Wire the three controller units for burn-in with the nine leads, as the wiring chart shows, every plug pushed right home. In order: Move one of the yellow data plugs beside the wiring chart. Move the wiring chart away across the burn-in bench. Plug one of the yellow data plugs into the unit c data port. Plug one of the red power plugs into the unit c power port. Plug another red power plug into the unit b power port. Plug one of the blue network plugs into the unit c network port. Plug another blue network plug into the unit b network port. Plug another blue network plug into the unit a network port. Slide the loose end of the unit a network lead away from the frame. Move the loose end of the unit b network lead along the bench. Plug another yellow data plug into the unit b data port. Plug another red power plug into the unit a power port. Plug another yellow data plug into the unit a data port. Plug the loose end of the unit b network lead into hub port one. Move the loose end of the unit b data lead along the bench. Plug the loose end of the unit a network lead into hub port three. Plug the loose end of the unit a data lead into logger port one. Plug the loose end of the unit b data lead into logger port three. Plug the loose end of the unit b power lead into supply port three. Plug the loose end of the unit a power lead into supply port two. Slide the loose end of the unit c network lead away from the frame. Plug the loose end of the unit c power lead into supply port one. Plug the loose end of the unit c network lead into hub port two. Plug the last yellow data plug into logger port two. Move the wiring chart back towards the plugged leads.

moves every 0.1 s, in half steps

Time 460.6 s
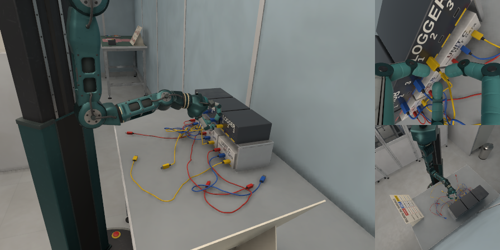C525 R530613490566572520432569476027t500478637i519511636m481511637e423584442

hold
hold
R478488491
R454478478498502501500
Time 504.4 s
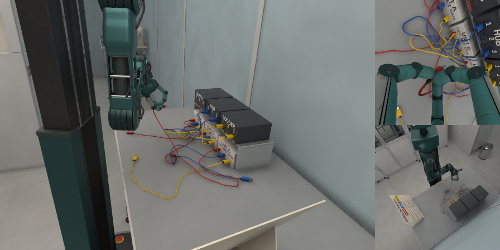C525 R473606519556581520568469433004t500486637i501501632m486508638e452584435

R478508568t500507495m508494494
R491506548m508494493
R497502519m508494493
Ri499500500m509494493
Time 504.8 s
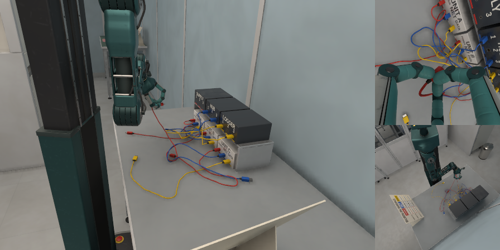C525 R471607528556581520568469433004t500486637i501501632m486508638e453585445

Rt500508494i498499499m510493492
Rt500509493i497498497m512492490
Rm511492491
Ri498499498m512492490
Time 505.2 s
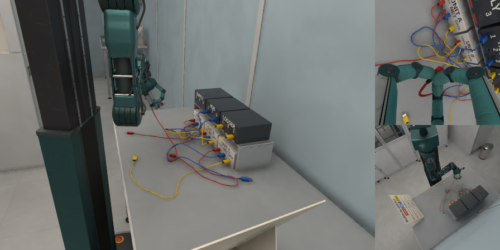C525 R471607527555581520568470433003t500486637i500500631m486508638e453585445

Rm511492491
Rt500508495i500500501m509493493
Rt500507496i502501502m508494494
Rt500508495i500500501m509493493
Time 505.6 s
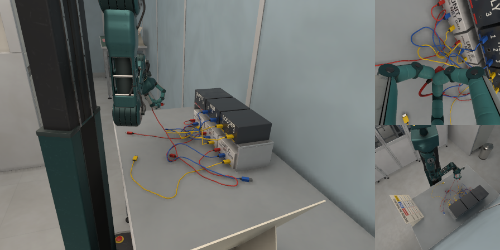C525 R471607527555581520568470433004t500486637i501500631m486508638e453585445

Rt500509494i499499499m511492492
Rt500509493i498499498m511492491
Rm511492490
Rm511492490
Rt500507495i501501501m508494493
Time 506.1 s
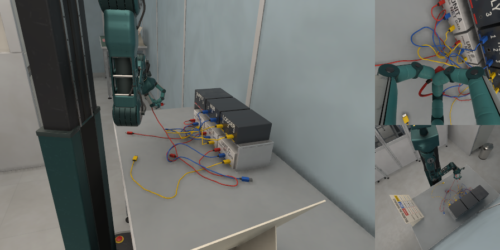C525 R471607527555581520568470433003t500486637i500500631m486508638e453585445

Rm508494494
Rm508494494
R507502507m508494494
R534506525m508494494
R559508542m508494494
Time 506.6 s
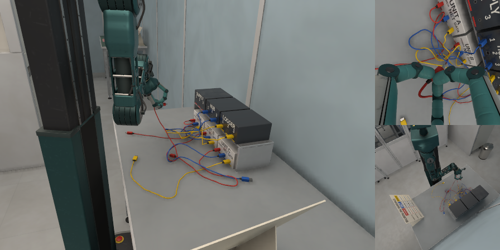C525 R476608530555581520568470433004t500486637i501501631m486508638e453585446

R572510548m508494493
R574512546t500508494i499499499m510493492
R576514537t500509494i498499499m511492491
R579516531t500510493i497498498m513491490
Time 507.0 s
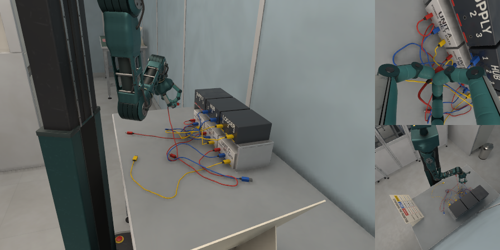C525 R491611539555581520568470433003t500486637i500500631m486508638e455584456

R580518524t500511492i496497496m514490488
R578520523t500512491i495497496m515490487
R570518522m515489487
R560518519m515489487
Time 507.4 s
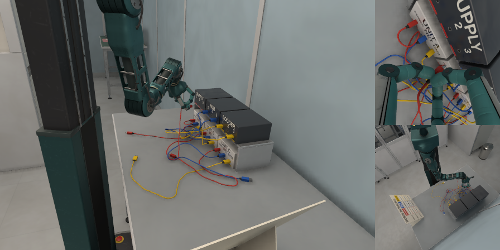C525 R507615544555581520568470433005t500486637i497498628m486508638e460583463

R549514517m515490487
R538510511t500509494i503501502m511492491
R519502507t500508494i504502503m509493492
R506500501t500507495i505503504m508494493
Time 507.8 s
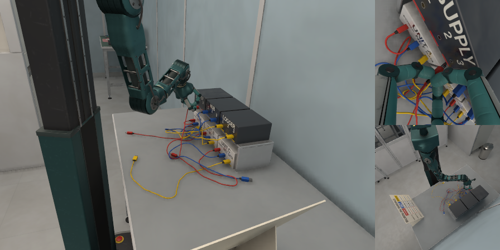C525 R513617546555581520568470433005t500486637i498499629m486508638e463582467

Rm508494494
Rm508494493
R502500502500502502500m508494493
R510500502501506504500m508494494
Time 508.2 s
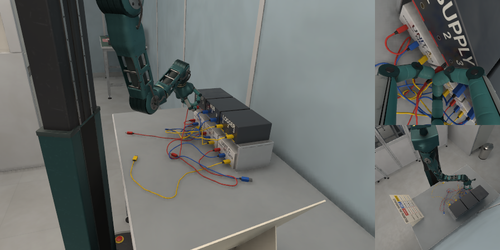C525 R514617546555581520568471433003t500486637i500500631m486508637e464582467

R517498506501508504500m508494494
R517498504501506504500m508494494
R512500502m508494494
R509500503m508494493
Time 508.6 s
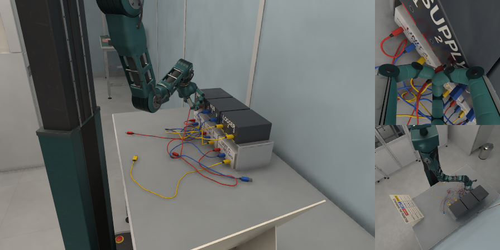C525 R516617547554582518566472430003t500486637i500500631m486508638e465581469

R509500503i501500501m509493493
Rt500509494i499500500m510492492
Rt500510493i499499499m512491490
R507500503t500511492i498499499m513490489
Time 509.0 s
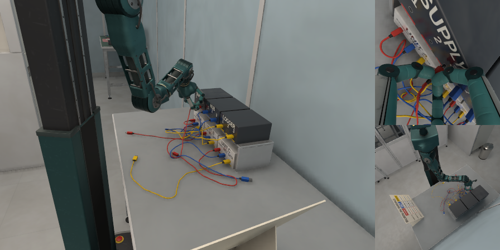C525 R517617547554582518566472430004t500486637i499499630m486508637e466581469

Rt500512491i497498498m515490487
R505500503t500513491i497498498m515489487
R498500500500504498500m515489486
R494500501t500513490m515489486
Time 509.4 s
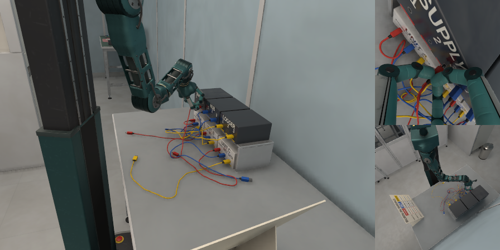C525 R517617547555581517565471429005t500486637i498499629m486508637e465581469

R498500500t500512491i499499500m515489487
R502500502t500509493i501501501m511491491
R506500501m511491491
R509498503m511491491
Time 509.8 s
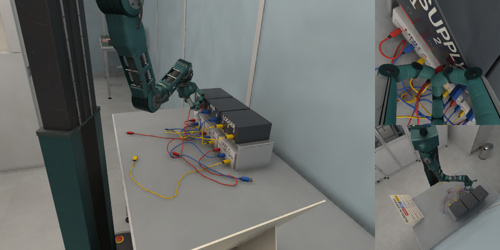C525 R517617547555582517565471429005t500486637i498499629m486508637e465581469

Rt500510492i500500499m512490489
Rt500512491i498499498m514490488
Ri497498498m515489487
Rt500513491m515489487
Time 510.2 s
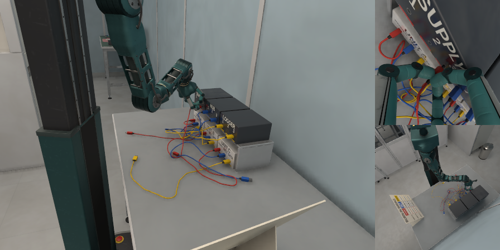C525 R517616547555582517565471429006t500486637i497498628m486508637e465581469

Ri498499499m515489486
Rm515489486
Rt500516487i495497494m520486481
R504502501t500523479i487493485m527482469
Rt500524477i486492483m529481466
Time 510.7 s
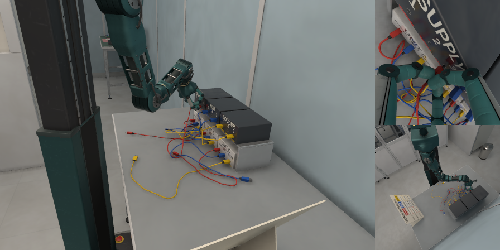C525 R517617548555582517565471429009t500486637i492495623m486508637e466581469

Rt500526477i490494490m530481465
R506500501i497498501m531480465
R508500501i501501508m531480465
R510500501501502496500t500525476i502501506m531480464
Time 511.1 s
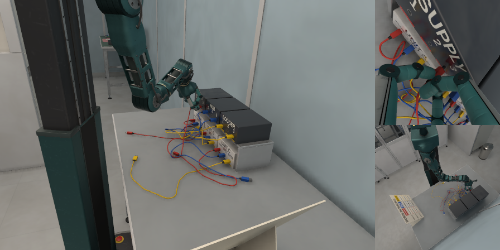C525 R517616548555582517565471429016t500487637i483490617m486508638e466581470

R516500502501502494500i500500501m531480463
R521498503503500491500i499499496m531480463
R525496504504500489500m531480463
R527496506504500487500i499500498m531480463
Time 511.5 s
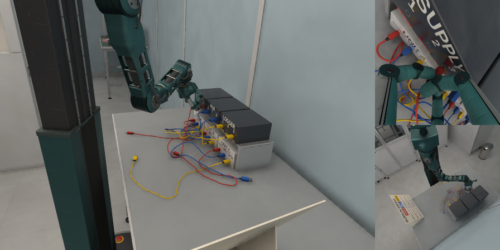C525 R518616548558579519564470429016t500487637i483490617m486508638e465581469

R531496507504502487500i501500501m531480463
R529498506504502489500
Rt500524478i501500502m532481464
R525494506
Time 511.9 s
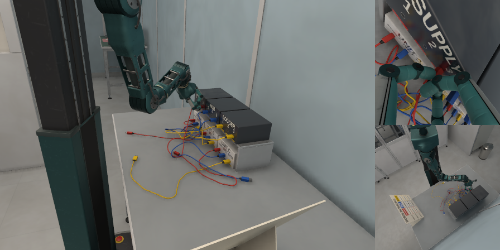C525 R519616548563575520561467428015t500487637i484491618m486508638e464581468

hold
hold
R521496505t500523479i501500500m531482466
R517498504t500520483i504502503m528484472
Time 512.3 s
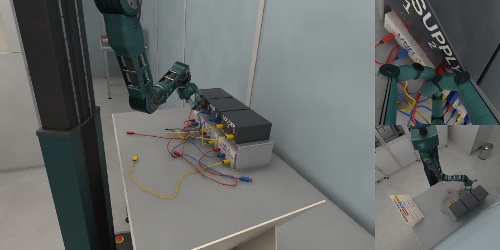C525 R519616548563575520561467428015t500487637i484491618m486508638e464581468

R515498504t500517487i507504507m524486478
R512498502t500514490i510506509m520488483
R508500501t500510493i511506510m516491488
R504500499t500507496i511506509m511494493
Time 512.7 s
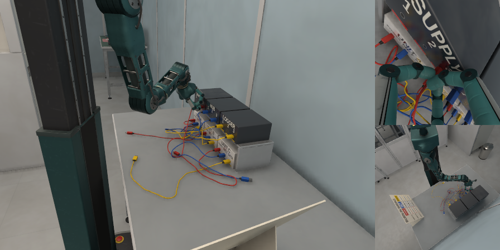C525 R519616548564575520561467428008t500487637i493496626m486508638e463582467

R498500498t500506496i509505507m509495494
R491502495t500505497i506503505m506496496
R485502494t500502499i500500501m502499499
R481500493t500500499i497499498m499500500
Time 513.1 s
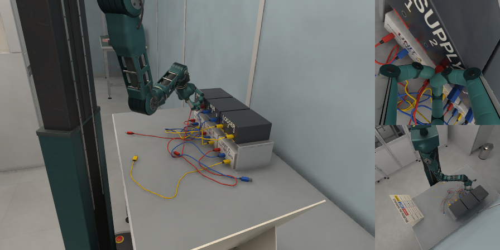C525 R518616548564574520560467427006t500486638i496498629m486508639e462582466

R476498491t500499499i498499498m498501500
R479494493t500498499i500500498m497501500
R481490495t500494499i512507504m495503499
R485488494t500494499i519511507m495503499
